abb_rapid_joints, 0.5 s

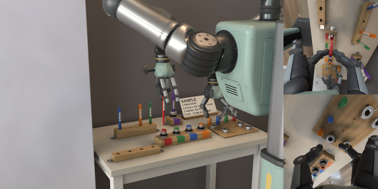R joints 106 21 -127 99 -59 11 -58, 518 -131 74, -3 -2 -100, -72 -69 4, 42, tips 0 -31 145, 23 99 132, 0 29 146, -23 102 129. L joints 120 31 -118 112 -70 22 -12, 479 151 209, -5 1 -100, 100 -1 -5, 5, tips 0 13 144, 23 -84 143, 0 -10 146, -23 -78 145. Torso joints 698. Base. Camera -890 857 647, 88 -39 -27, -41 -91 -2
T_ROB_R: MoveAbsJ [106.3,20.9,-126.7,99.3,-59.1,11.1,-57.6], vmax, fine, tool0;
T_ROB_R: g_MoveTo 42.4;
T_ROB_R: Set_thumb [0.0,-31.0,144.7];
T_ROB_R: Set_index [23.0,99.3,132.1];
T_ROB_R: Set_middle [0.0,29.1,146.4];
T_ROB_R: Set_ring [-23.0,102.3,129.2];
T_ROB_L: MoveAbsJ [120.4,30.7,-118.0,112.3,-70.4,22.0,-12.0], vmax, fine, tool0;
T_ROB_L: g_MoveTo 5.5;
T_ROB_L: Set_thumb [0.0,12.9,144.4];
T_ROB_L: Set_index [23.0,-84.3,143.0];
T_ROB_L: Set_middle [0.0,-10.3,146.4];
T_ROB_L: Set_ring [-23.0,-78.5,144.7];
Set_torso [698.1];
Set_base [0.0,0.0,0.0];

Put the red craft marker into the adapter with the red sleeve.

T_ROB_R: MoveAbsJ [106.3,21.2,-127.2,99.5,-58.7,10.7,-59.2], vmax, fine, tool0;
T_ROB_R: g_MoveTo 42.9;
T_ROB_R: Set_thumb [0.0,-30.9,144.7];
T_ROB_R: Set_index [23.0,102.3,129.2];
T_ROB_R: Set_middle [0.0,29.2,146.3];
T_ROB_R: Set_ring [-23.0,101.9,129.7];
T_ROB_L: MoveAbsJ [120.4,30.6,-118.0,112.1,-70.4,22.1,-12.1], vmax, fine, tool0;
T_ROB_L: g_MoveTo 0.0;
T_ROB_L: Set_thumb [0.0,2.4,140.7];
T_ROB_L: Set_index [23.0,-88.7,139.9];
T_ROB_L: Set_middle [0.0,5.7,139.4];
T_ROB_L: Set_ring [-23.0,-77.4,145.1];
Set_base [0.0,-0.1,0.0];
